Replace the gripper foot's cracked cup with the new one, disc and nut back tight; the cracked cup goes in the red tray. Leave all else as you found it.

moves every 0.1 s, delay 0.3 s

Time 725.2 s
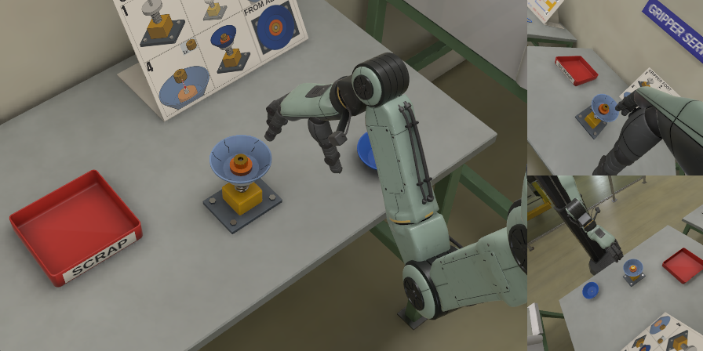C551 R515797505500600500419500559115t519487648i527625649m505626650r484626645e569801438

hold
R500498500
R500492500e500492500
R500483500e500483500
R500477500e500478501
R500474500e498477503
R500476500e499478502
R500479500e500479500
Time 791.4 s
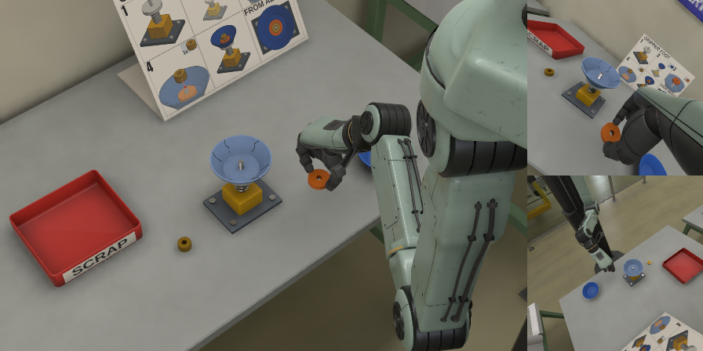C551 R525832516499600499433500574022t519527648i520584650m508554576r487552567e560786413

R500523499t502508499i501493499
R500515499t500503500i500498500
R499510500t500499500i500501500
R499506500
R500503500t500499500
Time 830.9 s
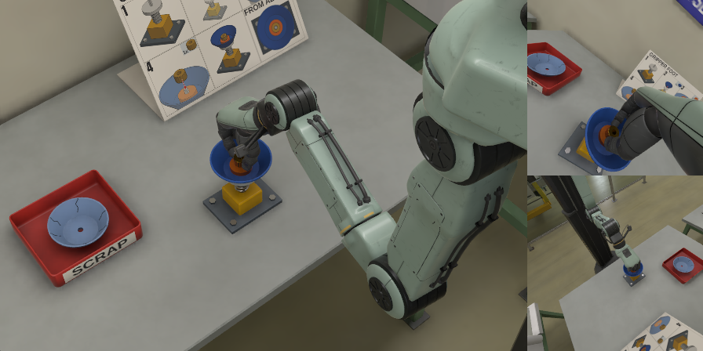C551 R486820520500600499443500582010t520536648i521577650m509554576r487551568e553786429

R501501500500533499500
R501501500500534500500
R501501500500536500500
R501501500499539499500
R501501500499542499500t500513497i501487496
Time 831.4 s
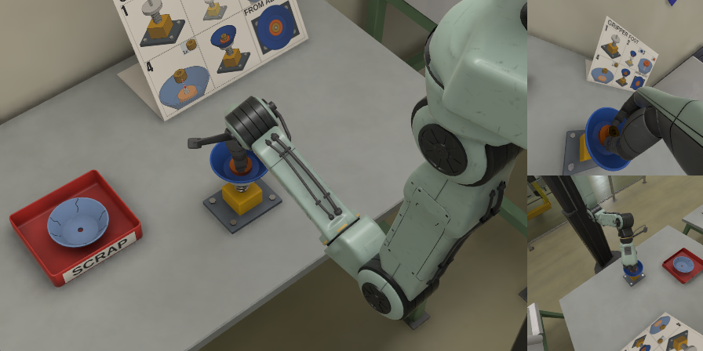C551 R486820520500600500501500600010t520536648i521577650m509554576r487551568e548785430

R501501499499538499500t500506499i501494499
R501501499499531499500t499500500i500501500
R501500499499507499500t500499500
R500501499499476500500i500501500
R501500499500460500500i500501500
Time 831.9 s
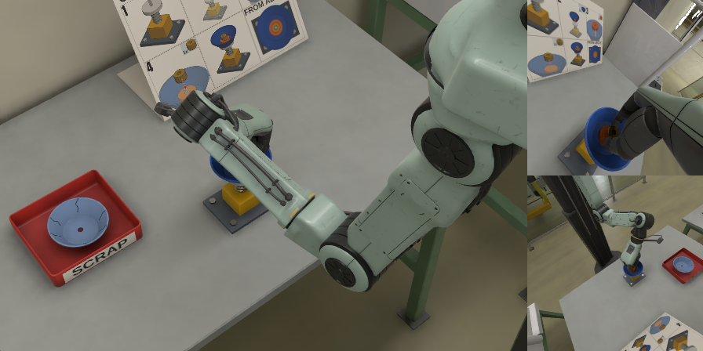C551 R486820520499600500568500573011t521535649i521576650m509554576r487551568e534781440

R501499500501457501500t500499500i500502500
R499499500500459501500t500496500i499504500
R498499501500461501500
R498499501501463501500
R499499500501466501500m500499505r500498504
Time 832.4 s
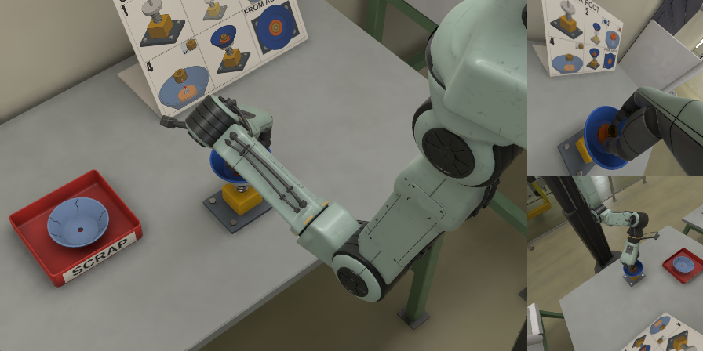C551 R487820520501600499538500593014t521533649i521579650m509554576r487551568e541784435

R500498500501468502500t499500500m500500507r500499506
R500498501501468502500m499500507r500499506
R500498501501468501500t499500500m499501505r500499507
R499498501500469501500r500499506
R499498501500469502500m500500503r500499504
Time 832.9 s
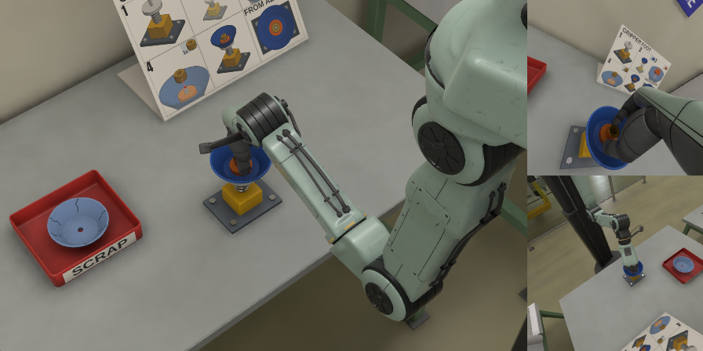C551 R486821520501600499472501596019t520530649i520583650m509553581r487550571e551786428

R499499501500469501500
R500499501500469501500m500500502r500500501
R500499501500467501500m500500502
R500499501500465501500
R499499501500464501500t500503500i500496500m500499502
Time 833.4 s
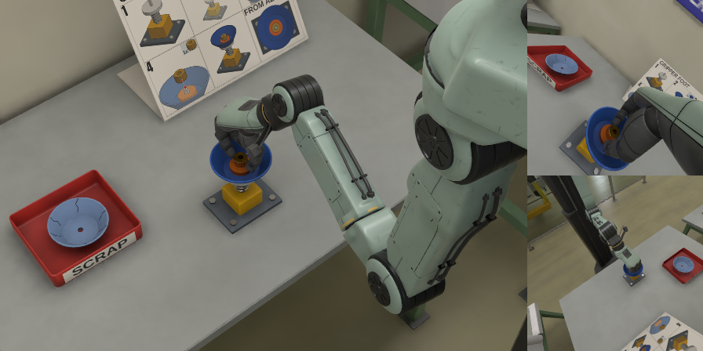C551 R486820520501600500422501563019t520530649i520583650m508554586r487548579e552785432

R499499501500463500500t500506500i500494500
R500499501499462500500i500494500
R500499501499462500500t500505500i501494500
R499499501500463500500t500501499i501497499
R499499500500463500500t500507498i501491498m500500498r500500498
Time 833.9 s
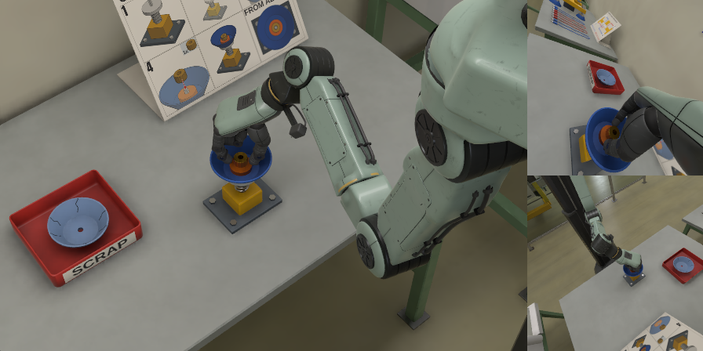C551 R486820520500600501400500501014t520532649i521580650m508553589r487549580e548782447

R499499500499473500500t500513496i501487496m500500496r500500496
R500499501499505500500t501516496i502485496
R500498500500534499500t500516496i502485496m500500496r500500496
R500498500500545500500m500500496r500500497
R500499500501545501500i502485495m500500496r500500497
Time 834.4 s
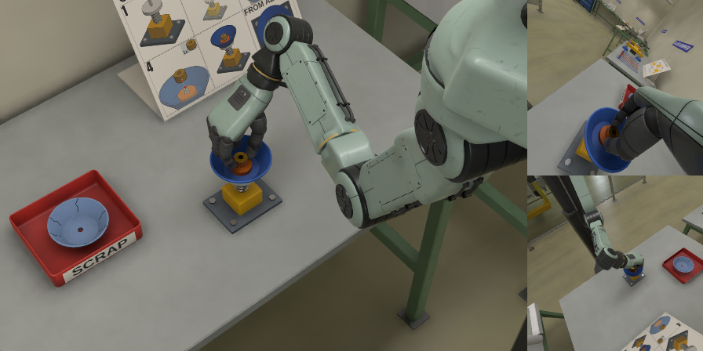C551 R486821520500600500420500439010t520535649i521576650m508553587r487549578e541774464

R500499500501542500500t502516496m500500496r500501497
R500499500501540500500
R500499501501538500500t503515496m500500496r500501497
R500499500501535500500
R500499500501533500500m500500497r500501497
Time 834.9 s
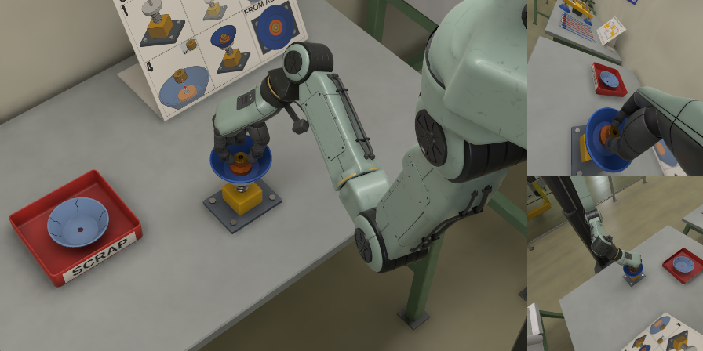C551 R486821520501600499400501509010t518535648i521576650m508553581r487549572e548782445

R500499500501533500500
R500499500501532500500
R500499500501530500500
R500499500501530500500
R500499500501531500500
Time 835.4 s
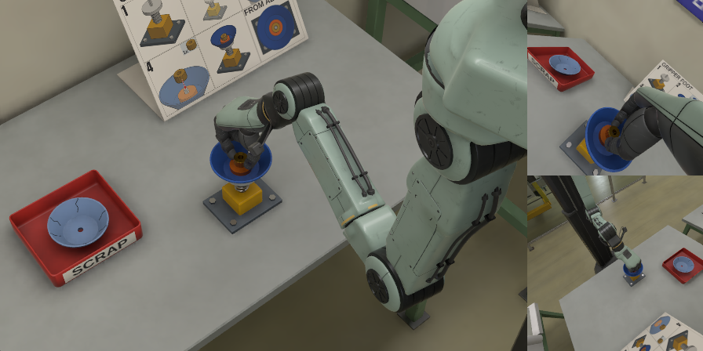C551 R486821520500600499428501570010t519535649i521576650m508553577r487551568e552786431

R500499499500531500500
R500499499500530500500
R500499500500532499500t504515496m500501499r500501499
R500499500500535499500
R500499499500537499500
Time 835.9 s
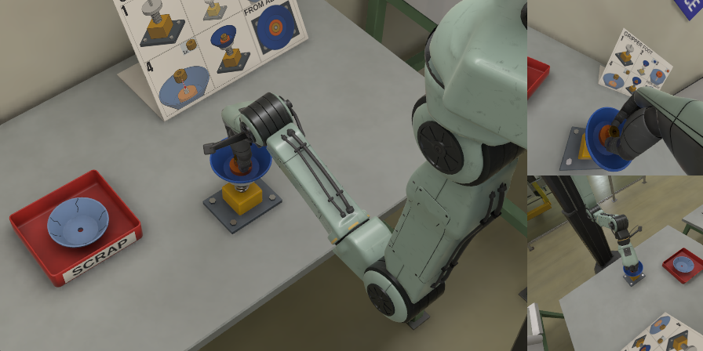C551 R486821520499600500480500598010t519536648i521576650m508553576r487551568e551786428

R500499499500539499500
R500499500499541500500t502512497i502488497
R499499500499537500500t501505499i501495499
R499499499499530499500t499500500i500501500
R500499499499518499500t500499500
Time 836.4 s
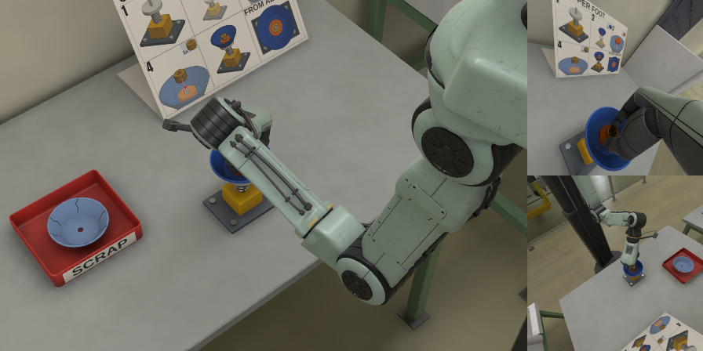C551 R486821520500600501546500589010t520536649i521576650m508554575r487552567e540783436

R500499500
Rt501499500i500500499
Rt501497500i500502500
Rt501495500i499505500m500500502r500499503
Rt500496500m500499507r500498506
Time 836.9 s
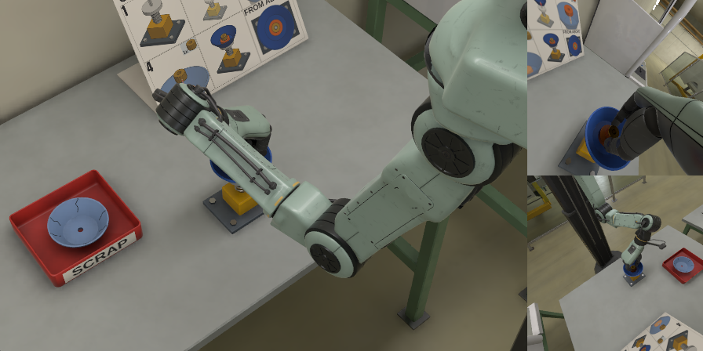C551 R486820520500600500580500559013t519534649i521578650m508554575r487552567e529779444

Rr500499506
R500500500500489500500m500500506r500499507
R500500500500470500500i500499500m500501505r500499506
R501500499500460500500i500499500r500498505
R501500499500459501500r500499503
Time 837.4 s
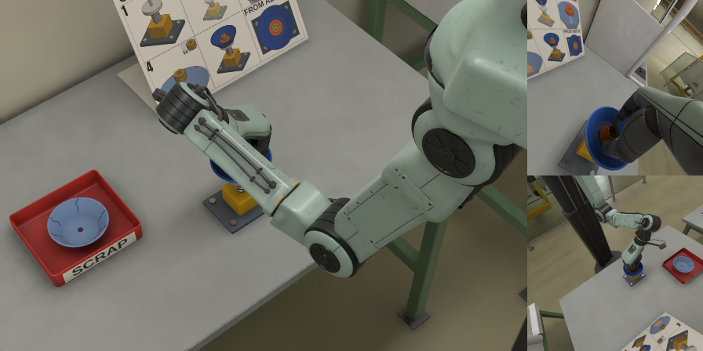C551 R486820520500600500580500560019t520529649i520583650m508553581r487550572e529779444

R501500499500460501500m500500502
R500500500501463501500
R500500500501465501500m500500502
R500500500500466501500
R500500500500468501500m499499502
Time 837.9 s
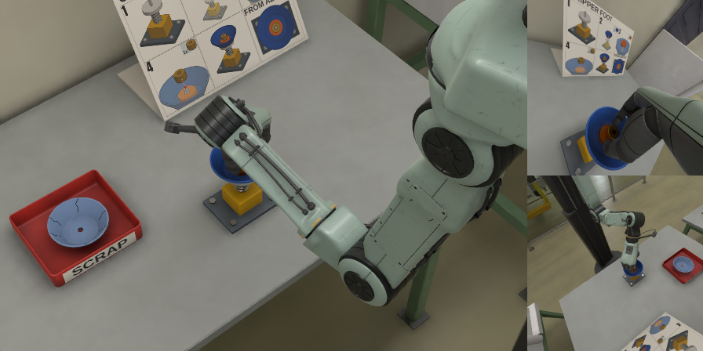C551 R486820520501600499525501597020t520529649i520583650m508554586r487548579e543784433

R501500500501469501500
R501500500500469501500
R500500500500470501500
R500500501500470501500
R500500500500470501500
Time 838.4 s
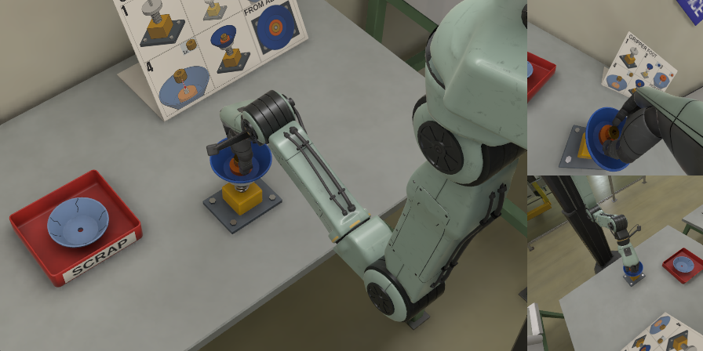C551 R486820520501600500462500593019t520529649i520583650m508553589r487548579e552786428

R500500500500469501500
R500500500499468500500
R500500501499467500500t499501500i500498500
R500500501499465500500t499504500i500495500
R500499500499463500500t500505500i501494500
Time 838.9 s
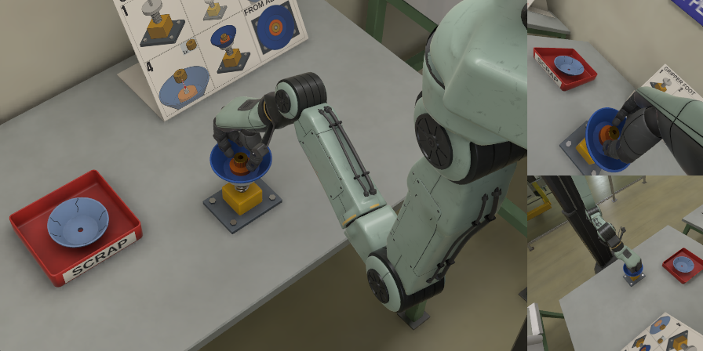C551 R486820520500600501417500556019t520529649i520583650m508552589r487548579e552785433

R500499500499463500500t500505500i501494500
R500500500499463500500t500501500i501494500
R500500500499463499500t500499500i501494500
R500500500499464499500t500505499i500495499
R501500500499488500500t500512497i501489496m501500497r500500497
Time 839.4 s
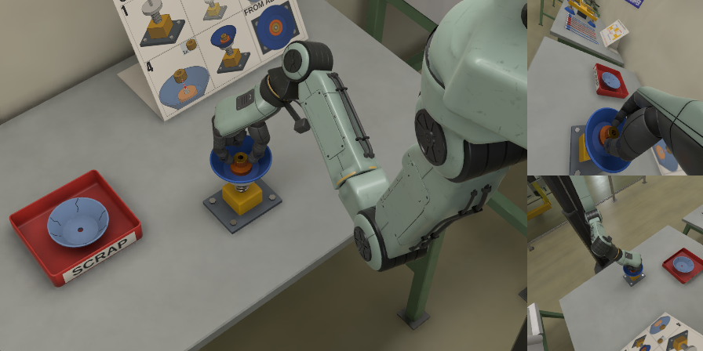C551 R486820520500600501400500491013t520533649i521577650m507552589r487548579e547781449

R501500500499521499500t501518495i502485494m501500496r500500496
R501499499500540499500
R501499499500544500500t502516496i502485495m500500496r500500497
R501499500500542501500m500500496r500500497
R500499500500540500500t504515496m500500496r500500497
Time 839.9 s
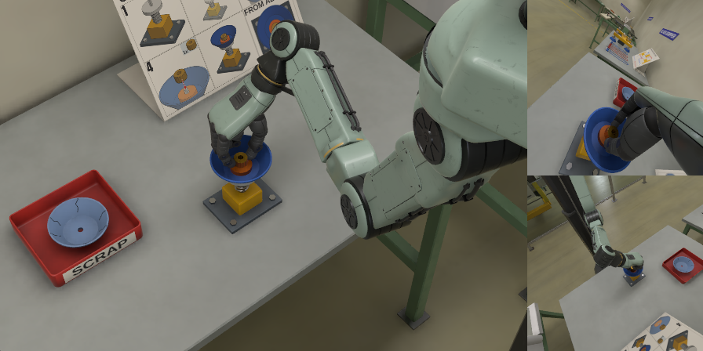C551 R486821520500600500407500463010t519534648i521575650m508553587r487548577e544778457

R500499499501538500500m500500496r500501497
R500499499501535500500t504515496m500500496r500501497
R500499499501533500500
R500499499501533500500m500501497r500501497
R500499499501532500500
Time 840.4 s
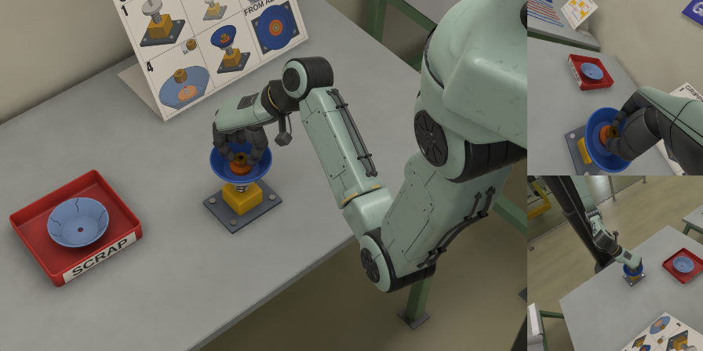C551 R486821520500600499408501539010t518535648i521575650m509553581r487549572e551784438

R500499499500531500500
R500499499500530500500t504515496m500500499r500502499
R500499499501531500500
R500499499501532499500
R499499499500532499500
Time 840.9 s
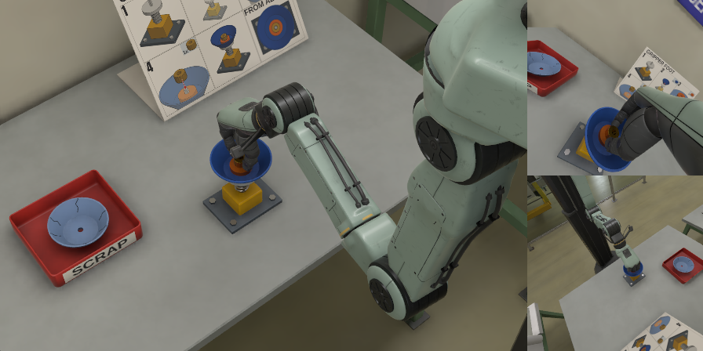C551 R486821520500600499447500585010t518535648i521576650m509554577r487550568e553786428

R499499499500533500500
R499499499500535500500
R499499499500538499500
R499499499500540499500t504513497i502486496
R499499499500537499500t502506499i501493499
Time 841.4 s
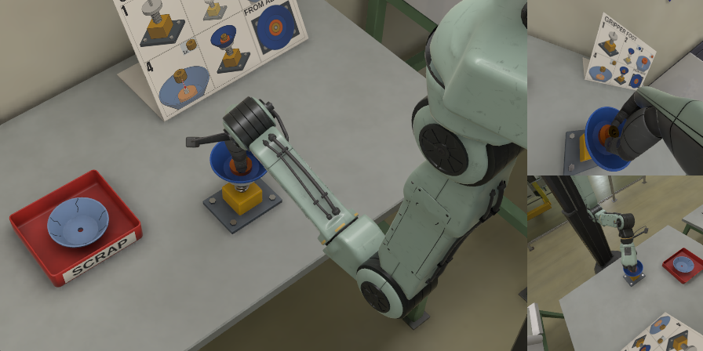C551 R486821520499600500505500600010t519535648i521576650m509554576r487552568e548785430

R499499499499532499500t499500500i500501500
R499499500499508499500t500499500
R499499500500477499500
R500499499500462500500t501499500i500500499
R501499498500460500500t500498500i500501500
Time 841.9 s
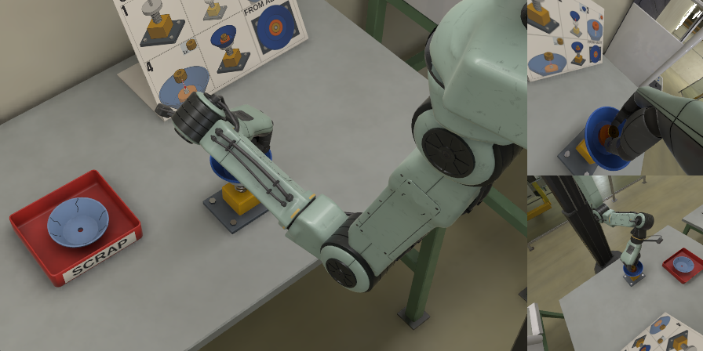C551 R486821520499600500567500574011t518535648i521577651m509554576r487552568e534781440

R501500499500462501500t500495500i500503500
R500500500500464501500t500497500i500503500
R499500501501466501500
R499500500501468501500m500499503r500499502
R500500500500469501500m500499507r500497507
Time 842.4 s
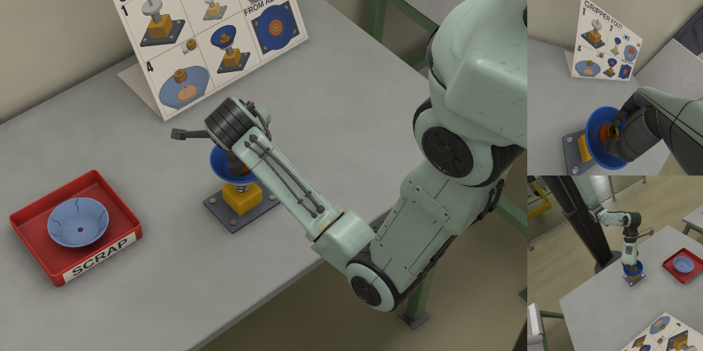C551 R486820520501600499513501599016t519532649i520580650m509554576r487552568e546785432

R501500500500469501500m500498509r500497508
R501500500500469501500m499500507r500498508
R500500500500469501500m499500506r500499505
R499500501500469500500t501499500m500500503r500500503
R500500500499469500500m500500503r500500502
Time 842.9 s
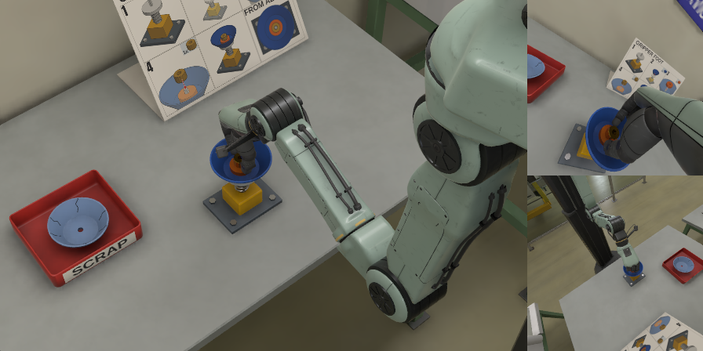C551 R486821520501600500452500588018t519530648i520582650m509552582r487549574e553786428

R500500500499468500500i499500500m500501502
R500500501499467500500
R500500501499465500500t500504500i500496500
R500500500499463500500t500505500i501495500
R500500500499463500500i501495500
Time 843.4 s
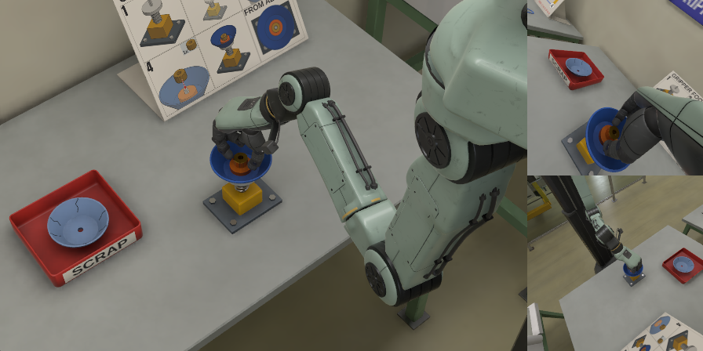C551 R486821520501600501411500545019t519529648i520582650m508552589r487548580e551785435

R500499500499463500500t500504500i501495500
R500499500499462500500t500499500i500495500
R500499501499463499500t500501500i500499500
R500500500499488499500t500506499i501494498m500500499r500500499
R500500500499522499500t501513497i502488496m500500496r500500496
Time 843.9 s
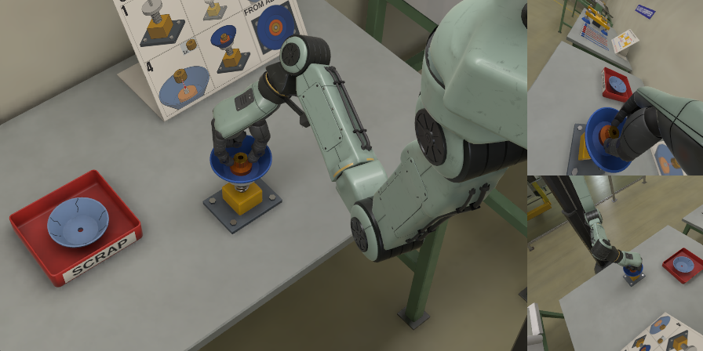C551 R486821520500600501403500477013t520533649i521578650m508553589r487548580e546780453

R501500499499540500500t501516496i502485496
R502499498500544500500m500500496r500500496
R501500499500542500500t504516496i502486496m500500496r500500497
R500500499500540500500t505514496i502484495m500500496r500500497
R500500499501538500500m500500496r500501497
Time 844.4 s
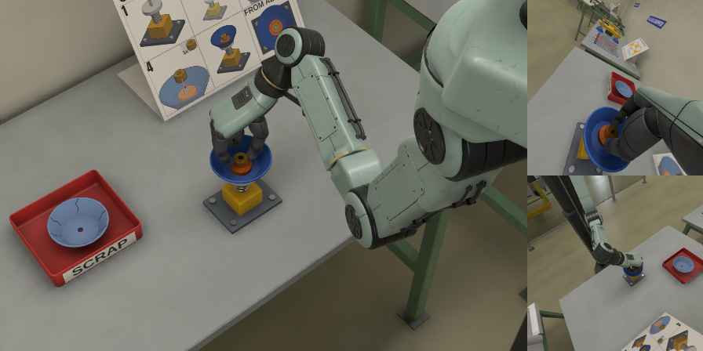C551 R486821520500600500402500479011t518534648i521575650m508553586r487548576e546779453

R500500499501536500500
R500500499501534500500i502485495m500500496r500501497
R500500499501532500500
R500500499500531500500m500500497r500501497
R500499499500531500500m500501498
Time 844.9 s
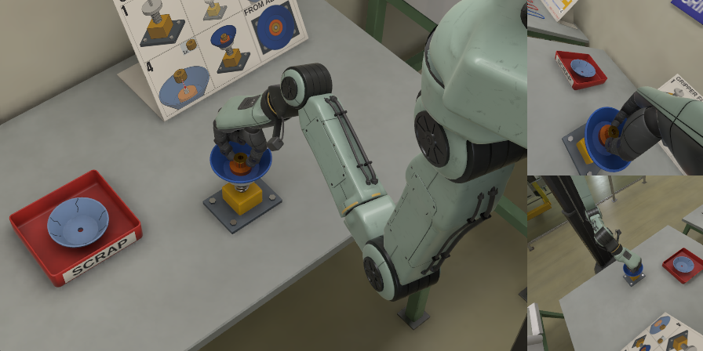C551 R486821520500600499414500551010t518535648i521576650m508553581r487549572e551785435

R500499499501531500500
R499500499501531500500m500501499r500501499
R499500499500532500500
R499499499500533499500
R499500499500534499500
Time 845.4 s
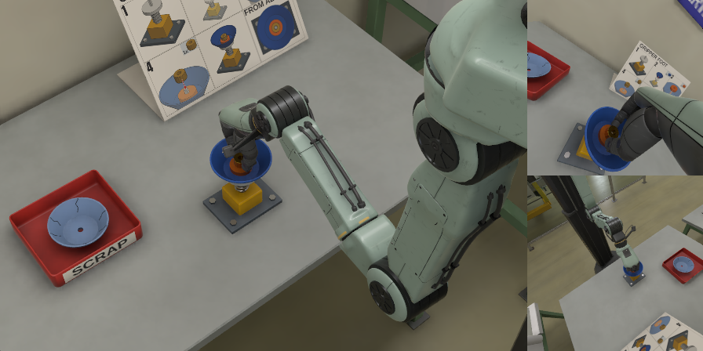C551 R486821520500600500457500590010t518535648i521576650m508554576r487550568e553786428

R499500499500535500500
R499499499500537500500
R499499499500540499500t504513497i502487496
R498500500500538499500t502506499i501494499
R498499500500532499500t499500500i500499500
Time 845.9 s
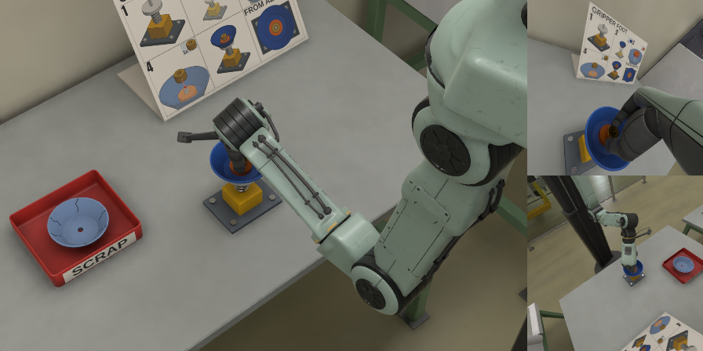C551 R487821520499600500519500598010t518535648i521576650m508554576r487551568e546785432

R499499500500521499500t500499500i500501500
R499499500500509499500
Rt501499500i500500499
Rt501498500i500501500
Rt500496500i499504500
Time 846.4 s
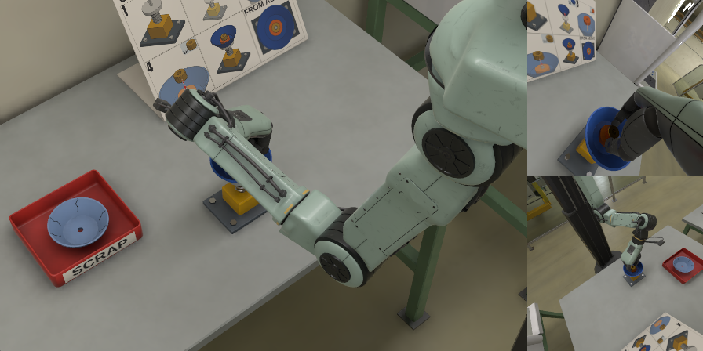C551 R486821520500600500571500570012t518534648i521578650m508554576r487551568e532780441

Rt500497500
R500500500m500500501r500499501
R500500500500487501500m500499506r500498506
R500500500499469501500t501499500m500500507r500497508
R501500499500461500500m500500506r500498508
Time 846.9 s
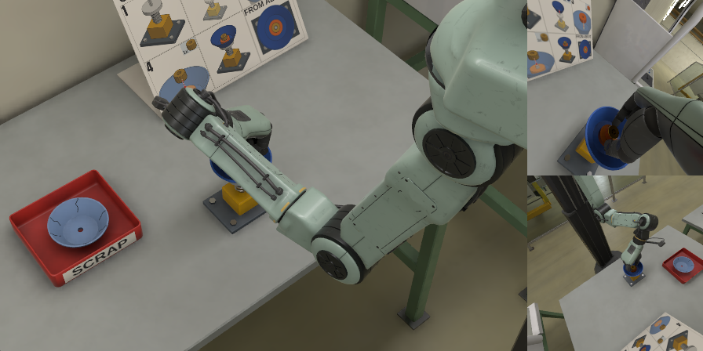C551 R486821520500600500573500569018t518530648i520581650m508554576r487551568e532780442

R501500499501461500500m500502504r500500506
R501500500501462500500m500500503r500500504
R500500500500464501500
R500500500500467501500m499500502
R501500500501468501500m499500502
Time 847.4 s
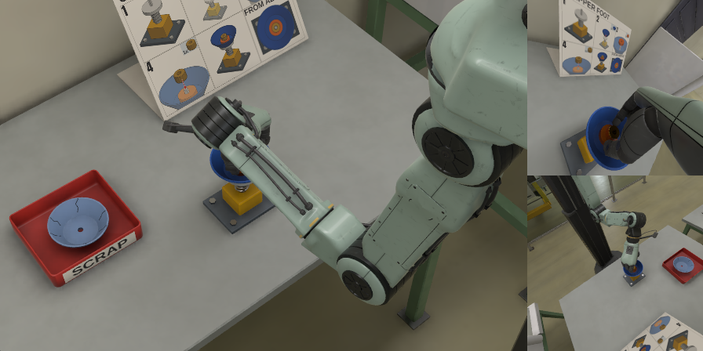C551 R486821520501600499529500596019t519530648i520583650m508554584r487548577e543784434

R501500500500468501500m500500502
R501500500500469501500
R500500500500470501500m500499502
R500500500500470501500
R500500500500469501500
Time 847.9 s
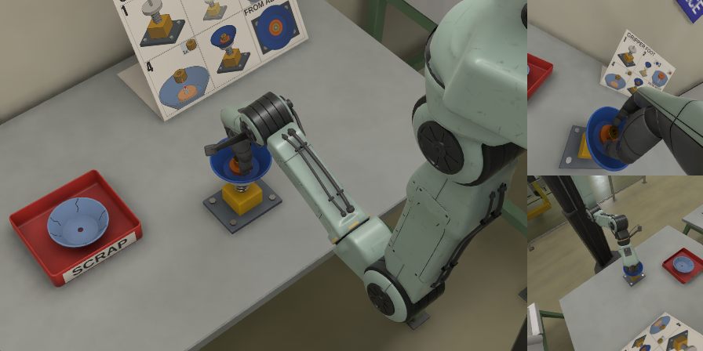C551 R486821520501600499465501594019t519529648i520583650m508554587r487548579e552786428

R501500500500469500500m500500501
R500500501500468500500
R500500501499466501500m500500501
R500500500499465500500t500502500i500497500
R500500500499464500500t501504500i501495500
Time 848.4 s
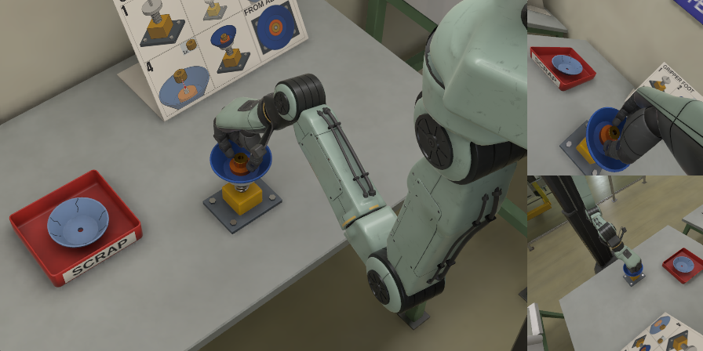C551 R486821520501600500419500558019t519529648i520583650m508553589r487548579e552785432

R500500500499463500500i501494500
R500499501499462500500t500503500i501494500
R500499501499462499500t499498500i500495500
R500500500499463499500t499500500i500498499
R500500499499476500500t500506499i501492498m500500498r500500499
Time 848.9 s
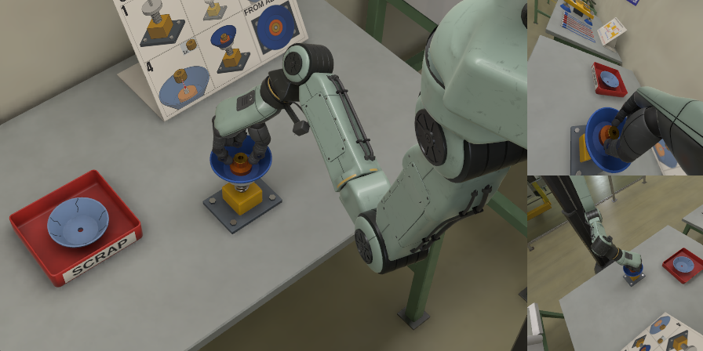C551 R486821520500600501400500494014t520532648i521578650m508553590r487548579e547781448

R501500500499509500500t501513497i502487496m500499496r500500496
R502499499499535499500t501515496i502485495
R502499498500544499500t502515496i502485495m500500496r500500496
R501500499500545500500m500500496r500500497
R501499499500542500500t505514497m500500496r500500497
